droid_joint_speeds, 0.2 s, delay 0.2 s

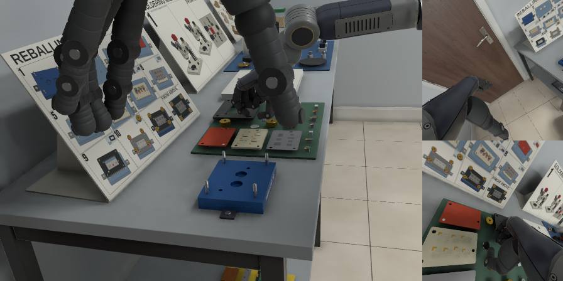R joints 90 33 -98 89 10 -53 39, 469 -363 28, 0 0 -100, 91 -41 0, 12, tips 17 28 106, 18 66 108, 6 44 74, -10 40 66, -22 39 59. L joints -36 76 80 135 -48 -107 -85, 363 289 303, 0 0 -100, -100 0 0, 96, tips 15 12 123, 21 -106 124, 4 -106 125, -13 -107 122, -28 -104 102. Torso joints 640. Base. Camera 272 521 390, 30 -86 -41, -95 -29 -9

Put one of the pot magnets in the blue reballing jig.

[-0.01, -0.02, 0.00, -0.04, -0.03, 0.03, 0.01, 0.87, 0.000, 0.000, 0.000, 0.000, 0.000, 0.000, 0.000, 0.000, 0.000, 0.000, 0.000, 0.000, 0.000, 0.000, 0.000, 0.00, 0.00, 0.00, 0.00, 0.00, 0.00, 0.00, 0.00, 0.000, 0.000, 0.000, 0.000, 0.000, 0.000, 0.000, 0.000, 0.000, 0.000, 0.000, 0.000, 0.000, 0.000, 0.000, 0.000, 0.000, 0.000, 0.00]
